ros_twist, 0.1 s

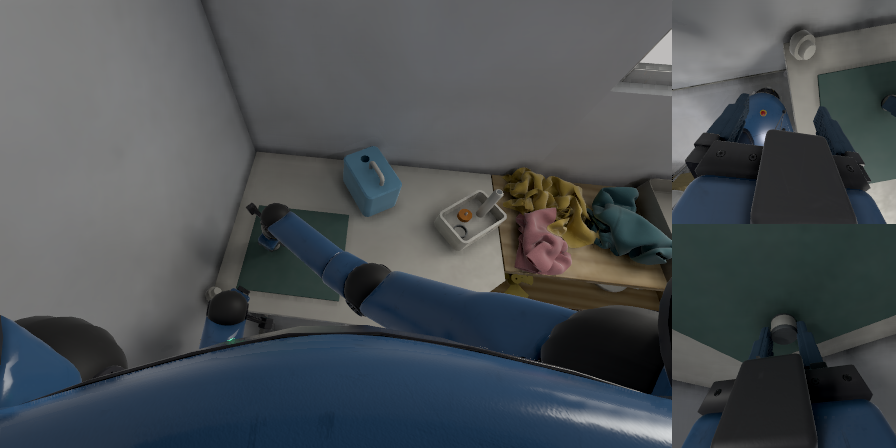R 471 193 37, 13 23 -97, -87 50 0, 36. L 243 275 102, 16 30 -94, 88 -47 0, 94. Camera 93 -1 904, 45 -1 -89, -2 -100 0

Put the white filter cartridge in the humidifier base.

right_twist: {linear: {x: 0.000, y: 0.000, z: 0.073}, angular: {x: 0.00, y: 0.00, z: 0.00}}
right_gripper: {position: 0.032}
left_twist: {linear: {x: 0.000, y: 0.000, z: 0.000}, angular: {x: 0.00, y: 0.00, z: 0.00}}
left_gripper: {position: 0.094}
